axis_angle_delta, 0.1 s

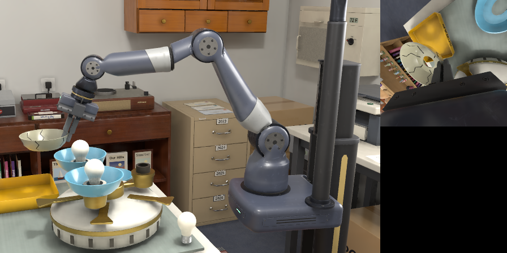R 694 -5 208, 38 3 -93, -92 -8 -38, 4. Base. Camera 609 1423 606, -19 -95 -25, -98 19 2

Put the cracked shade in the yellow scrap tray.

position: 4.5 -0.7 -3.8; rotation: 0.06 -0.12 -0.99 3.6; gripper: 0.0
